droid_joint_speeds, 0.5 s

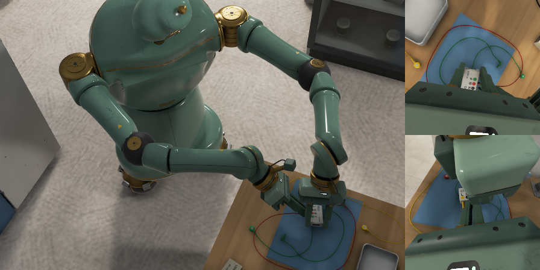R joints 112 -11 -78 52 -142 54 -20, 783 197 46, 61 53 -58, 79 -40 47, 4. L joints 120 30 -78 58 -119 86 156, 828 213 46, 40 -24 -88, -45 -89 4, 34. Torso joints 24. Camera 1251 -181 1250, -55 15 -82, 35 93 -6

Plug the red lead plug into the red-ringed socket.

[0.00, 0.07, -0.01, 0.12, -0.03, 0.03, 0.05, 1.00, 0.00, 0.00, 0.00, 0.00, 0.00, 0.00, 0.00, 1.00, 0.000]
